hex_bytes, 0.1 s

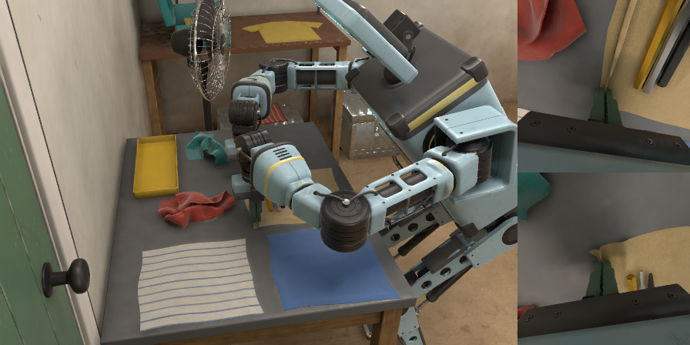R -49 780 1226, 1 100 0, 99 -1 17, 2. L -23 780 1037, 0 100 0, 99 0 17, 2. Base. Camera 1554, -1 53 85, 100 2 0

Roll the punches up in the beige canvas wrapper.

8028047ED8177FA800F948008077ED8147F8801F93800800800
